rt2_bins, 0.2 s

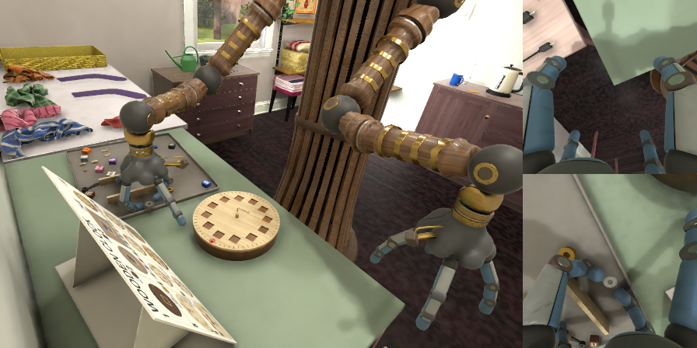R 718 -309 5, 0 0 -100, 99 -10 0, 34, tips 0 -27 163, 146 0 157, 0 27 163, -147 0 157. L 629 438 107, 0 0 -100, 0 -100 0, 195, tips 0 110 179, 110 0 179, 0 -110 179, -110 0 179. Base. Camera 1187 285 603, -76 -37 -54, -50 86 10

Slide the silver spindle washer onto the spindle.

0 128 128 128 128 128 128 218 128 132 128 128 128 128 128 123 128 128 128 128 128 128 128 128 128 128 0 128 128 128 128 128 128 128 128 128 128 128 128 128 128 128
